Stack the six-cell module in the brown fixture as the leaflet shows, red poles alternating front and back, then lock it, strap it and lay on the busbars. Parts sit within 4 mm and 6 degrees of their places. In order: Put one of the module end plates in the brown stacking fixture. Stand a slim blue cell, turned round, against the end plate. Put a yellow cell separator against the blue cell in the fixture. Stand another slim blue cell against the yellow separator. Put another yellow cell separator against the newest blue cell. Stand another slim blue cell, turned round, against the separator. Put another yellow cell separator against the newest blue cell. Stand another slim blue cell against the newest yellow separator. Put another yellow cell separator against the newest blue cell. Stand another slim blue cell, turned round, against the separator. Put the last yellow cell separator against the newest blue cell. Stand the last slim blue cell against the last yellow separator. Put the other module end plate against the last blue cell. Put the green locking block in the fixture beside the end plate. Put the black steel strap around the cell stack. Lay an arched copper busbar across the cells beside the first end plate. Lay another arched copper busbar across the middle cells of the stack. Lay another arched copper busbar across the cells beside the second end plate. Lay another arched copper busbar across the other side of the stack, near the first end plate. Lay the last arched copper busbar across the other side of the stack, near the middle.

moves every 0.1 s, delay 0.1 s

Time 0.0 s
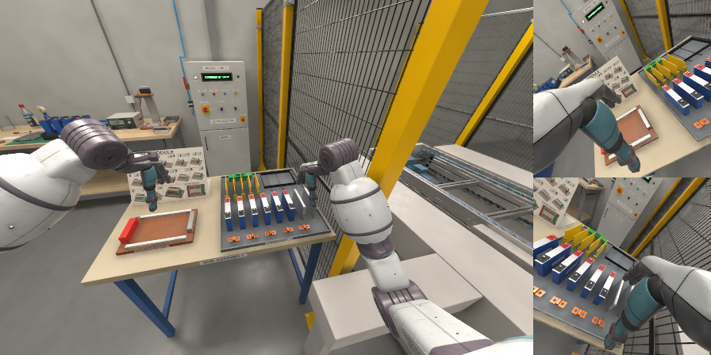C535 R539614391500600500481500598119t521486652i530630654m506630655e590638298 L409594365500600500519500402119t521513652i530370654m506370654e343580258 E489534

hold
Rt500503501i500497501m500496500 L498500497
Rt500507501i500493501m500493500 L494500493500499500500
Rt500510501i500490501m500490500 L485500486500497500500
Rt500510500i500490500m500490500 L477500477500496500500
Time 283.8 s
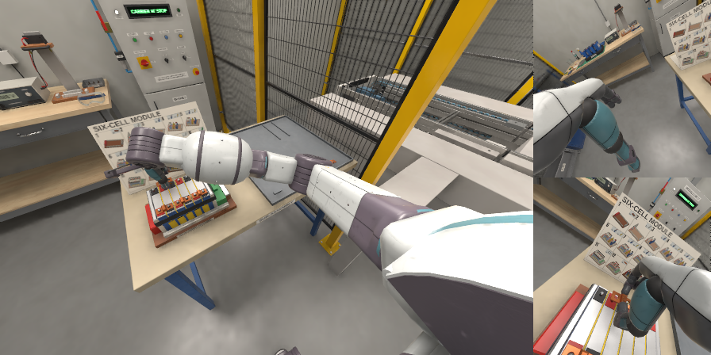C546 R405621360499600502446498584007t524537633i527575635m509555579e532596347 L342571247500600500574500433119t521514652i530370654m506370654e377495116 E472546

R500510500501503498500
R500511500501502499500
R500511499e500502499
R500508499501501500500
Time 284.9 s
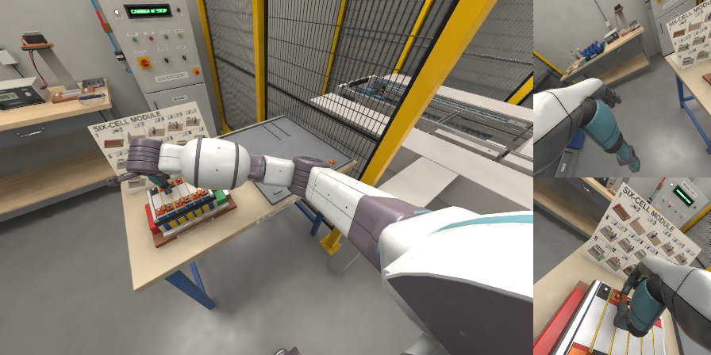C546 R405627360501600504450497587007t524537633i527575635m509555579e531598346 L342571247500600500574500433119t521514652i530370654m506370654e377495116 E472546

Rt500499500i500501500
hold
Rt500499500i500501500
Rt500499500i500501500
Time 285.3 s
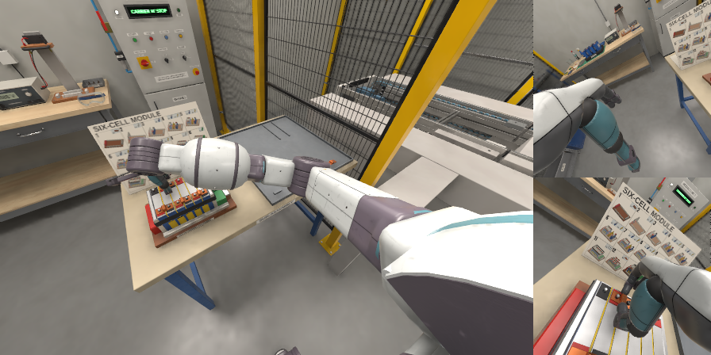C546 R406626360501600504450497587009t524536633i527576636m509555579e531598346 L342571247500600500574500433119t521514652i530370654m506370654e377495116 E472546

Rt500494501i499506500m500500501
Rt501491501i499511499m500499507
Rt500495500i498512499m500498509
Rt500500499i499505500m500499509
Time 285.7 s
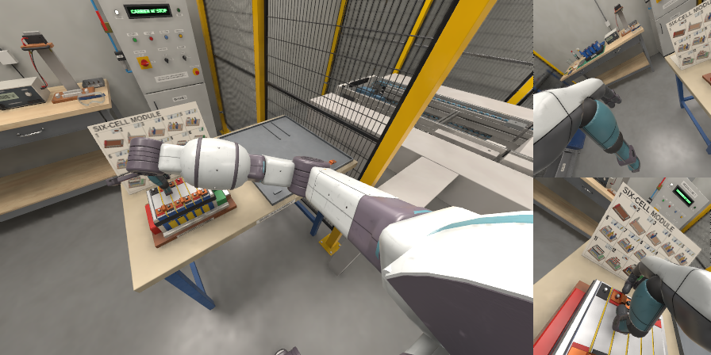C546 R406627360501600504450497587018t524530634i526582635m509555581e531598346 L342571247500600500574500433119t521514652i530370654m506370654e377495116 E472546

Rt500503499i500499500m500501507
hold
hold
R500499500m500500501
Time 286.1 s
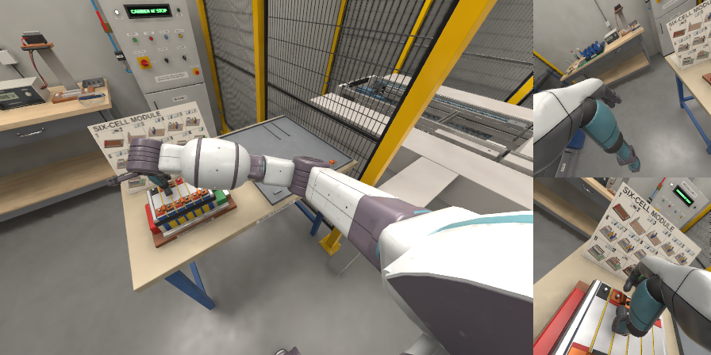C546 R406627360501600504450497587019t524530633i525586635m509554592e531598346 L342571247500600500574500433119t521514652i530370654m506370654e377495116 E472546

hold
hold
R500497500
R500492500
